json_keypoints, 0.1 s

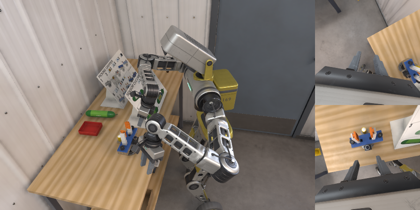R 388 108 1095, 32 -12 -94, -37 -93 0, 50. L 385 423 1131, 28 17 -95, 46 -89 -2, 38. Base. Camera 350 961 1883, -5 -77 -63, -99 12 -7
{"right": {"points": [349.5, 123.1, 1207.4, 401.2, 140.9, 1094.9, 375.4, 75.4, 1094.7]}, "left": {"points": [352.3, 403.4, 1244.2, 398.5, 397.7, 1129.9, 372.1, 449.1, 1131.2]}, "base": [0.0, 0.0, 0.000]}

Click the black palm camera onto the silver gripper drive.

{"done": true}
